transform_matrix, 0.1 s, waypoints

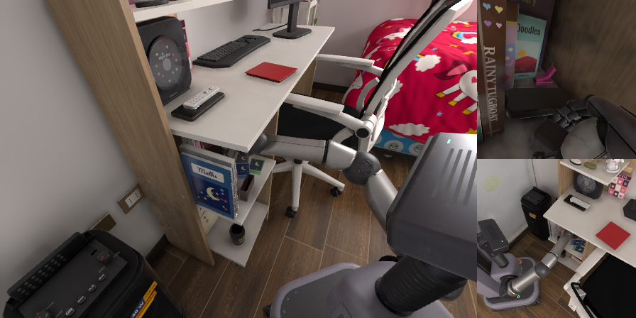R 618 192 348, 11 52 -85, 98 -20 0, 45, tips 13 10 104, 18 68 105, 3 68 105, -10 69 102. Camera 12 315 903, 71 -21 -67, -31 -95 -3
matrix: 0.171 0.979 0.108 0.618 0.831 -0.202 0.517 0.192 0.529 0.001 -0.849 0.348; gripper: 0.045; thumb: 0.013 0.010 0.104; index: 0.018 0.068 0.105; middle: 0.003 0.068 0.105; ring: -0.010 0.069 0.102

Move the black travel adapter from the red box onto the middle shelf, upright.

matrix: 0.171 0.979 0.107 0.598 0.831 -0.202 0.518 0.157 0.529 0.000 -0.849 0.383; thumb: 0.013 0.009 0.104
